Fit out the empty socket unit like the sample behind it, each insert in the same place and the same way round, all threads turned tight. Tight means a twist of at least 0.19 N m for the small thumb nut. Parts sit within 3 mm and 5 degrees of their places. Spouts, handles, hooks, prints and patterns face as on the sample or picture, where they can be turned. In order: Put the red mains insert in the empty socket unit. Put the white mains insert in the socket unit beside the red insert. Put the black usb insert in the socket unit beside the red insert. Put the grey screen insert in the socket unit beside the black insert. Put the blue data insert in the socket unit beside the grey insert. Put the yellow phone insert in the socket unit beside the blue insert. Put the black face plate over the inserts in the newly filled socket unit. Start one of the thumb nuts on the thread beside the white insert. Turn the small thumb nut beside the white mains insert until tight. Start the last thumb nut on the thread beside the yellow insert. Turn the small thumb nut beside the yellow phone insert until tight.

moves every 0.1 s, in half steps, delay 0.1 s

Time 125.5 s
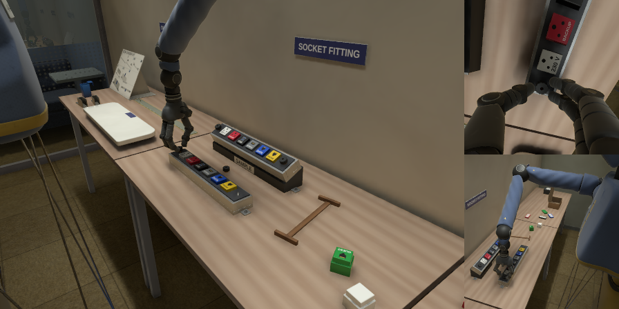C525 R442635556500600500440500420026t500475677i515524678m485524678e494478491

R496498500500390500500e465456533
R496498500500390500500
R496496500500392500500
R496496500500392500500e458458533
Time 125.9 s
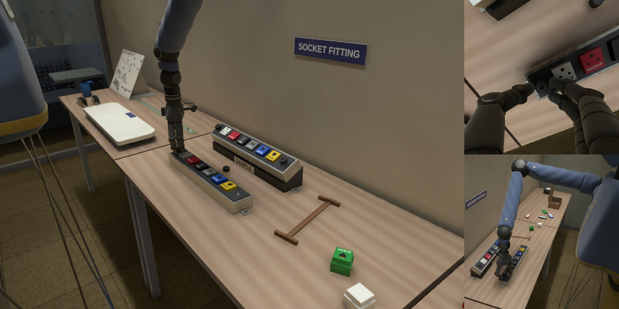C525 R441635556500600500526500403026t500475677i515524678m485524678e485465499

R498496499500392500500
R496498498498390499500
R496498498500390500500e449462535
R498498499500392500500
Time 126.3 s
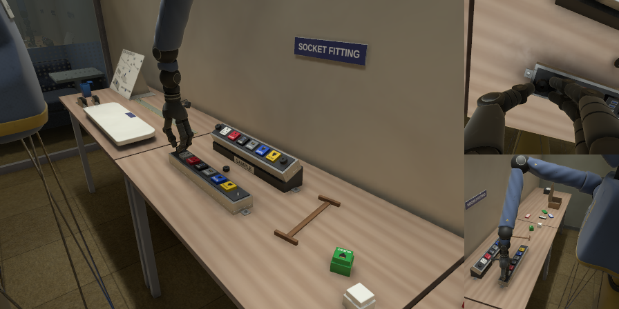C525 R442635556500600500582500442026t500475677i515524678m485524678e477458504

R498500499500396500500e465480522
R496502498500400500500e491502507
R499504497500410500500e519520491
R501508498500422500500e539538479
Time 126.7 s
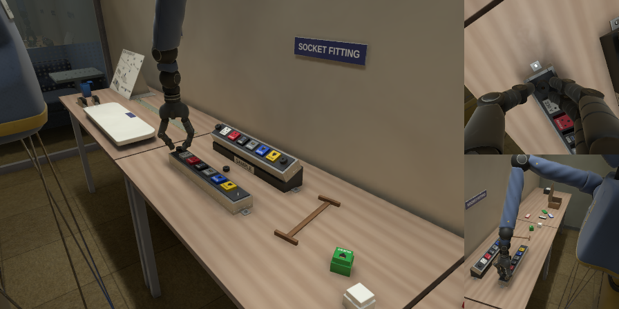C525 R441635556500600500599500514026t500475677i515524678m485524678e470452509

R501508498500450500500e536536480
R498502499500478500500e516520492
hold
hold
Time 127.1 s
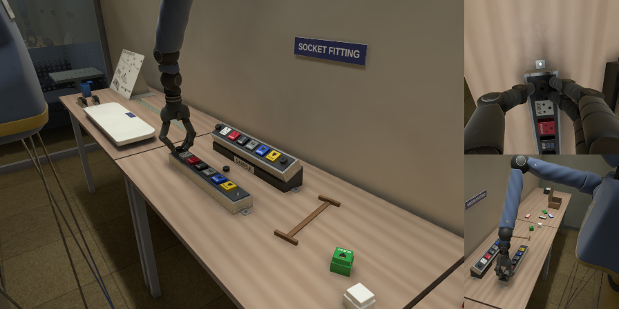C525 R442636556500600500590500543026t500475677i515524678m485524678e475457506

hold
hold
Rt500505500i500494500m500495500
hold
Rt500505500i500494500m500495500
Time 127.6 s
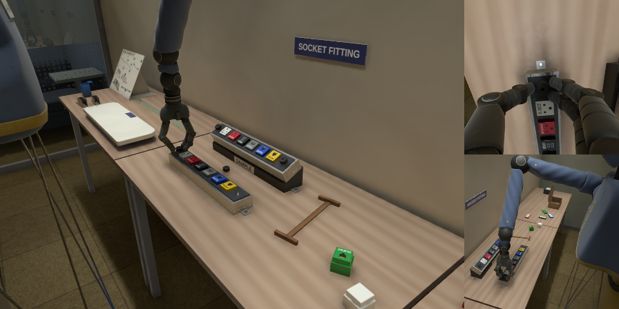C525 R442636556500600500590500543024t500476677i515523678m485523678e475457506

R498498499t500500499i500494500m500495500
Ri500499499m500495500
Rt500503499i500497498m500499499
Rt500512497i500492497m500495498
Rt500518494i500487496m500490496
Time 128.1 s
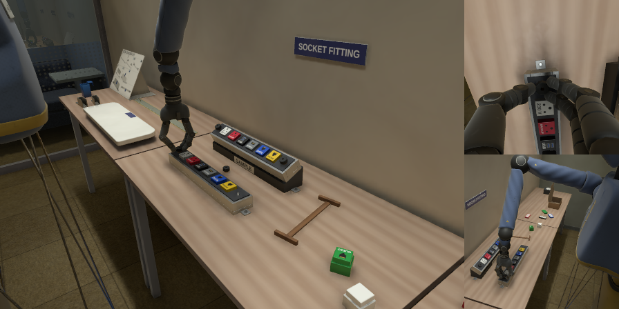C525 R442636556500600500590500543018t500478676i515519678m485517678e475457506

R498498499501508498500i500487495e514520493
R497498501500534500500t500515494i500486495m500490496e554554464
R498498499500562500500e581580440
R500498500500586500500t500516494i500485495m500489496
